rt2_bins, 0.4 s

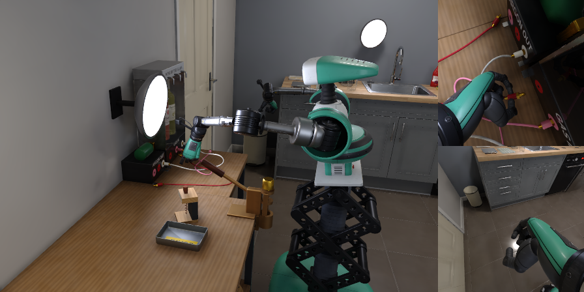R 434 -567 120, 48 -22 -85, -58 -80 -12, 12, tips 17 28 106, 17 66 108, 7 43 74, -10 40 66, -21 39 59. L 685 83 36, 44 -53 -72, 5 -79 61, 1, tips 17 -35 106, 22 -57 107, 7 -46 62, -11 -44 55, -23 -43 50. Base. Camera 58 1524 720, 28 -89 -37, -95 -31 2

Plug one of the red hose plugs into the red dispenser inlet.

0 128 128 128 128 128 128 223 128 128 128 128 128 128 128 128 128 128 128 128 128 128 128 151 127 126 128 128 128 254 129 126 126 129 129 127 128 128 129 128 128 128 128 128 128 128 128 128
